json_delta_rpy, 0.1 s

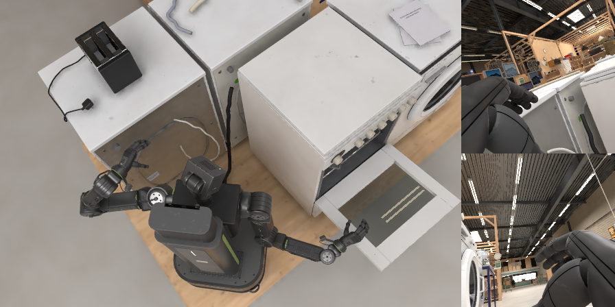R 114 -628 412, 94 -32 -15, -12 -70 71, 64, tips 13 1 105, 18 78 105, 3 78 105, -11 78 102, -23 80 90. L 179 237 835, 53 -51 -68, -76 6 -64, 81, tips 13 10 103, 18 -89 104, 3 -90 105, -11 -90 102, -24 -88 86. Camera -406 -348 2170, 41 17 -89, 14 -98 -12

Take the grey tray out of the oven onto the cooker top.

{"right": {"position": {"x": 10.9, "y": 4.6, "z": 2.3}, "rotation": {"roll": -1.9, "pitch": 2.7, "yaw": 2.4}}}
